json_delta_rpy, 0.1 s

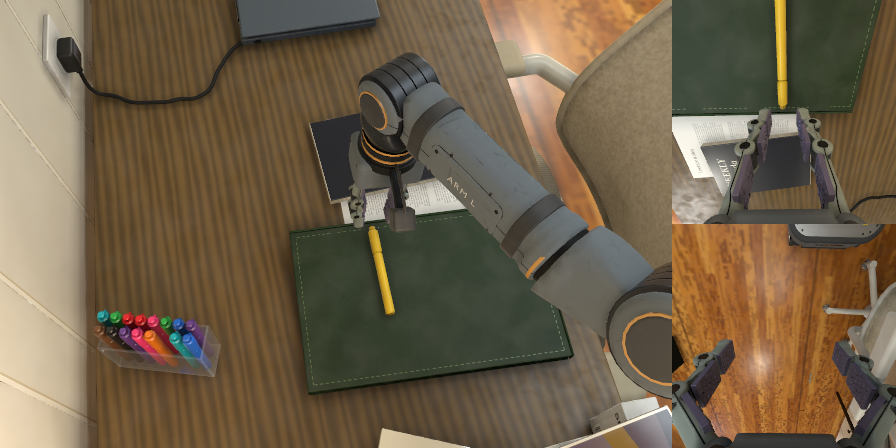R 423 -216 819, 0 0 -100, 0 100 0, 106. L 524 598 824, -4 8 -100, 0 100 8, 30. Camera 144 701 1587, 44 -6 -90, -17 -99 -2

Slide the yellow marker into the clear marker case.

{"left": {"position": {"x": 0.0, "y": 0.1, "z": -4.6}}}
